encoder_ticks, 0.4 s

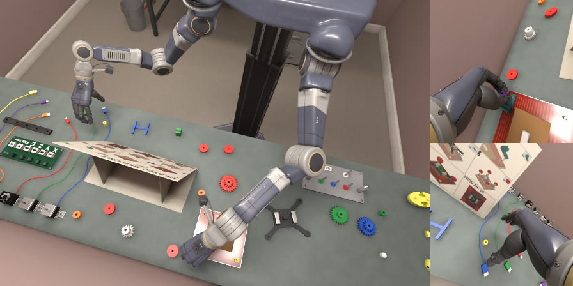R joints 66 42 -25 76 48 -90 -49, 468 -502 114, 0 0 -100, 96 29 0, 96, tips 15 -12 123, 21 106 124, 4 106 125, -13 107 122, -28 104 102. L joints 18 63 -61 42 60 -52 -14, 700 131 68, -1 0 -100, -88 48 1, 7, tips 15 -34 125, 24 -54 126, 6 -58 125, -10 -43 56, -22 -42 51. Torso joints 622. Base. Camera 726 193 921, -42 -21 -88, -50 86 3
2796,2522,1765,2907,2593,1020,1485,96,15,-12,123,21,106,124,4,106,125,-13,107,122,-28,104,102,2252,2767,1354,2526,2731,1461,1891,7,15,-34,125,24,-54,126,6,-58,125,-10,-43,56,-22,-42,51,622,0,0,2048

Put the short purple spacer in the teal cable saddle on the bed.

2795,2522,1765,2907,2593,1020,1485,96,15,-12,123,21,106,124,4,106,125,-13,107,122,-28,104,102,2257,2760,1352,2532,2725,1472,1891,0,16,-45,121,22,-48,124,6,-54,123,-10,-43,56,-21,-41,52,622,0,0,2048
